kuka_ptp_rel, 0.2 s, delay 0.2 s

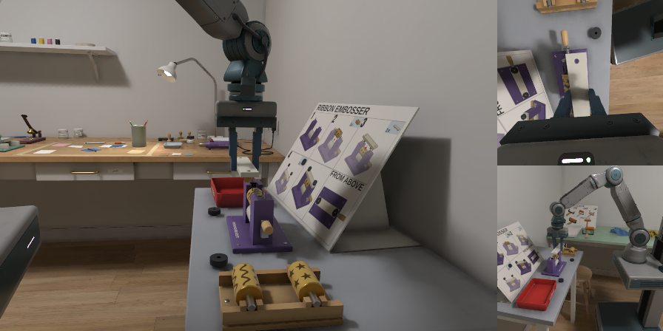R joints 13 27 28 101 -15 56 -57, 556 67 147, 0 -1 -100, -98 22 0, 31. Torso joints 442. Camera 339 -537 274, 34 92 -20, 94 -35 3

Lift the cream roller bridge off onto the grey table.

PTP_REL {A1 -1.74, A2 2.04, A3 -1.49, A4 5.11, A5 -2.33, A6 -6.94, A7 3.01}
GRIP(13.9)
